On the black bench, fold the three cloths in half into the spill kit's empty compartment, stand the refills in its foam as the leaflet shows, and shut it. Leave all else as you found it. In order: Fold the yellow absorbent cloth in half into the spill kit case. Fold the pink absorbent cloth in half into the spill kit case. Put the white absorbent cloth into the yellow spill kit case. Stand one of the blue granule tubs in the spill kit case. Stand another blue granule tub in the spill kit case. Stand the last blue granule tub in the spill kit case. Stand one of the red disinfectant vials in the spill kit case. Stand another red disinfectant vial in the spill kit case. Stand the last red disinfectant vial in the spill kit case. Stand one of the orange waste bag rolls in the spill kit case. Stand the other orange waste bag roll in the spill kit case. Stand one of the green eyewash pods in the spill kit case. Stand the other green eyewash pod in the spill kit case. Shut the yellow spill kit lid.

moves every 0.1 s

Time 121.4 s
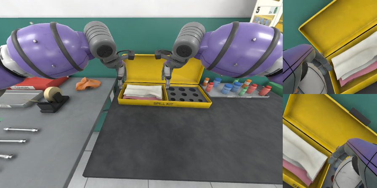C538 R528563350500600501502499600065t515507625i521587625m504587625r487587622e591525284 L475562347500600502498502400060t515491624i521416625m504416625r487415621e409527284 E500538

R524503490500501500500t501484499i500515500m500516500r500516500 L469497470
R525504491500502500500t501485498i500511500m500514500r501514500 L469497470
R523503491i500508499m500509500 L470497470499500500500
R523503491499501500500t500496499r500504500 L470498470
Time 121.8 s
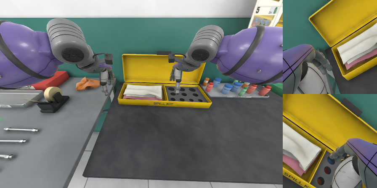C538 R539564346500600502504498600096t515489623i521604625m504605625r488606622e600526278 L462560334500600502499502400060t515491624i521416625m504416625r487415621e396527273 E500538

R523504491499501500500 L469498470
R524504491499502500500 L469497470498500501500
R523503490 L470498470
R524503490499501500500 L470498470499499500500
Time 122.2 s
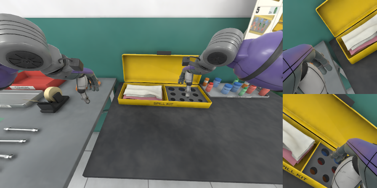C538 R550566342500600501506499600096t515488623i521605625m504606625r487607622e607528271 L448559319500600501499501400060t515491624i521416625m504416625r487415621e385528259 E500538

R524503491499501500500 L470497470
R523503491500502500500 L470497471
R522503491 L471498473
R513502494 L483499483
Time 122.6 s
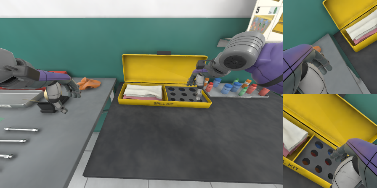C538 R560567338500600501508499600096t515488623i521605625m504606625r487607622e613530264 L436558308500600501500501400060t515491624i521416625m504416625r487415621e377530241 E500538

R505501498 L494499494
R501501501
L500501501499500500500
hold
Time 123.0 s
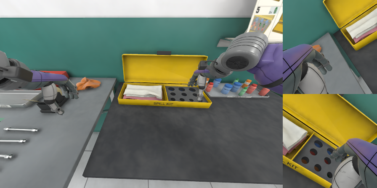C538 R560567338500600500508500600096t515488623i521605625m504606625r487607622e614530262 L435558307500600500500500400060t515491624i521416625m504416625r487415621e376530239 E500538

L500500500
Rr500496500
Ri501501500m501500500r500475499
Ri502501500m502500500r501442480
Ri502501500m502500500r502442455
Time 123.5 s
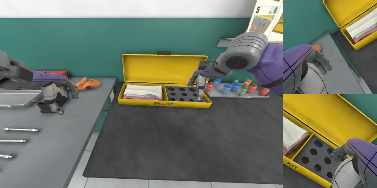C538 R560567338500600500508500600096t515488623i522606624m505606625r487573618e614530262 L435558307500600500500500400060t515491624i521416625m504416625r487415621e376530239 E500538

Rr503466449
Ri501500500r502492467
hold
hold
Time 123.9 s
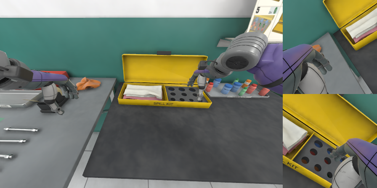C538 R560567338500600500508500600096t515488623i524606624m506606625r490540567e614530262 L435558307500600500500500400060t515491624i521416625m504416625r487415621e376530239 E500538

Rr500500499
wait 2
B501497500
B502493500
B503489500
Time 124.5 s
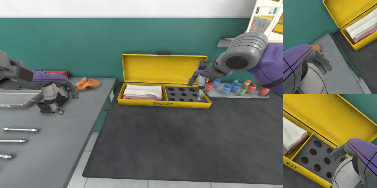C538 R560567338500600500508500600096t515488623i524606624m506606625r490540566e614530263 L435558307500600500500500400060t515491624i521416625m504416625r487415621e376530239 E500538

B503485499
B504481499
B505478499
B506475500
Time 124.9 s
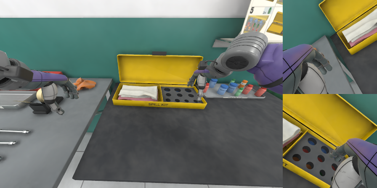C538 R560567338500600500508500600096t515488623i524606624m506606625r490540566e615530263 L435558307500600500500500400060t515491624i521416625m504416625r487415621e378530239 E500538

B507473499
B508470499
B508467499
B509464499
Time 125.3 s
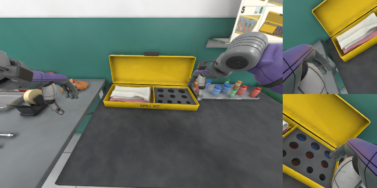C538 R560567338500600500508500600096t515488623i524606624m506606625r490540566e614530262 L435558307500600500500500400060t515491624i521416625m504416625r487415621e376530239 E500538

B509463499
B509462499
B509462499
B510461499
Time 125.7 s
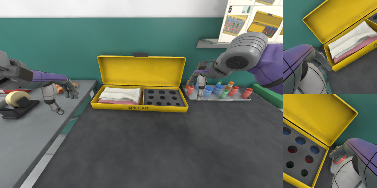C538 R560567338500600500508500600096t515488623i524606624m506606625r490540566e614530262 L435558307500600500500500400060t515491624i521416625m504416625r487415621e376530239 E500538

B510461499
B510462499
B509463499
B509463499
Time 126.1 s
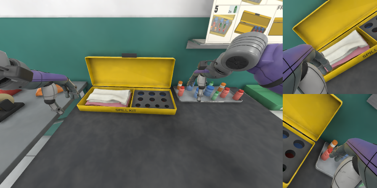C538 R560567338500600500508500600096t515488623i524606624m506606625r490540566e614530262 L435558307500600500500500400060t515491624i521416625m504416625r487415621e376530239 E500538

B508465499
B508466499
B508468499
B508471499
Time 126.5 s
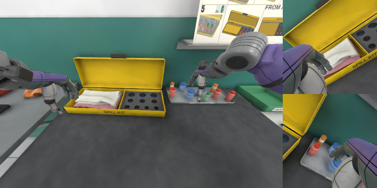C538 R560567338500600500508500600096t515488623i524606624m506606625r490540566e614530263 L435558307500600500500500400060t515491624i521416625m504416625r487415621e376530239 E500538

B507474499
B505477499
B504480499
B504484500
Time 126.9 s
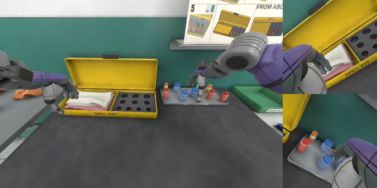C538 R560567338500600500508500600096t515488623i524606624m506606625r490540566e614530262 L435558307500600500500500400060t515491624i521416625m504416625r487415621e377530239 E500538

B503488500
B502492500
hold
hold
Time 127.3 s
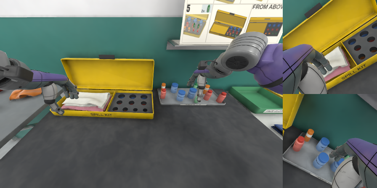C538 R560567338500600500508500600096t515488623i524606624m506606625r490540566e613530262 L435558307500600500500500400060t515491624i521416625m504416625r487415621e376530239 E500538

hold
hold
hold
hold
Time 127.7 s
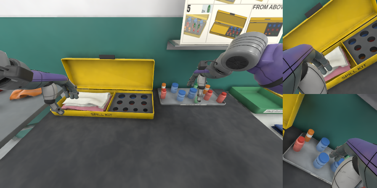C538 R560567338500600500508500600096t515488623i524606624m506606625r490540566e614530262 L435558307500600500500500400060t515491624i521416625m504416625r487415621e376530239 E500538

hold
hold
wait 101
R500506512t500506502i500496501m500498500
R501512524t500512502i500490501m500493500
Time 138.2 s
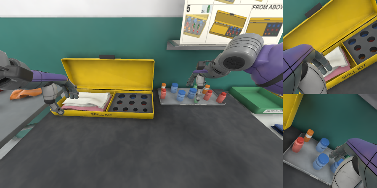C538 R560568340500600500508500600096t515489623i524604625m506606625r490540566e613530264 L435558307500600500500500400060t515491624i521416625m504416625r487415621e376530239 E500538

R501516530t500516501i500486501m500488500
R501515530501500500500i500489500m500488500
R501514528t500509500i500490500m500488500
R501515528t500504500i500496500m500490500
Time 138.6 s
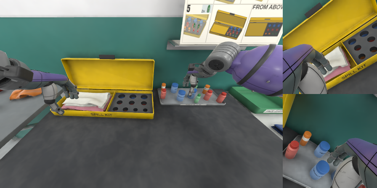C538 R561575354500600500508500600066t515507625i524587626m506589625r490540566e608533270 L435558307500600500500500400060t515491624i521416625m504416625r487415621e376530239 E500538

R501516526t500504500i500496500m500495500
R501516523i500500499m501500500
R502517521t500508500i500496500m500498500r500500498
R501517520t500501500i500499500m500498500r499500500
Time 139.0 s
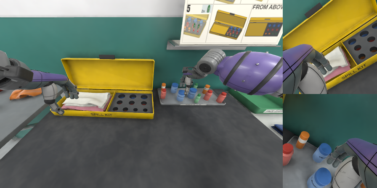C538 R561582364500600501508500600057t515513625i524584625m506585625r490540565e603536276 L435558307500600500500500400060t515491624i521416625m504416625r487415621e376530239 E500538

R501515512t500498500
R500511504r500500501
R500509500
R500510500
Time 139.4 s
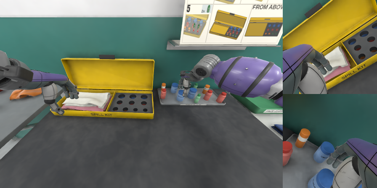C538 R561587366500600501508499600060t515509625i524584625m506584625r490540566e601538278 L435558307500600500500500400060t515491624i521416625m504416625r487415621e376530239 E500538

R500510500
R500509500
hold
R500502500
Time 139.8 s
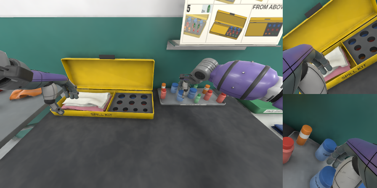C538 R561590366500600501508499600060t515509625i524584625m506584625r490540566e601539278 L435558307500600500500500400060t515491624i521416625m504416625r487415621e376530239 E500538

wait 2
Rt500502500i500497500m500497500
Rt500504500i500495500m500495500
Ri500495500m500495500
Rt500504500i500495500m500495500
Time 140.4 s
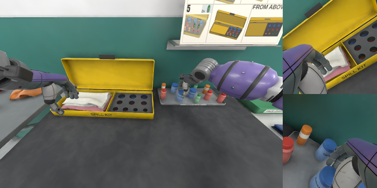C538 R561590366500600501508499600053t515512625i524580625m506580625r490540566e601540278 L435558307500600500500500400060t515491624i521416625m504416625r487415621e376530239 E500538

Rt500504500i500495500m500495500
Rt500504500i500495500m500495500
Rt500504500i500495500m500495500
Rt500504500i500495500m500495500
